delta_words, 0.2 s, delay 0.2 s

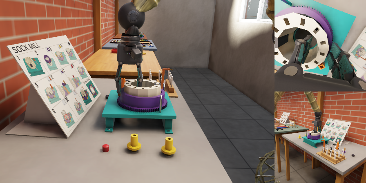R -23 229 778, -2 100 -1, -100 -2 0, 53. Base. Camera 346, 1 30 95, 100 -3 0

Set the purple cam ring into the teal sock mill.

R right 7 down 14 away 1 tipright 1 close 2 B500500500
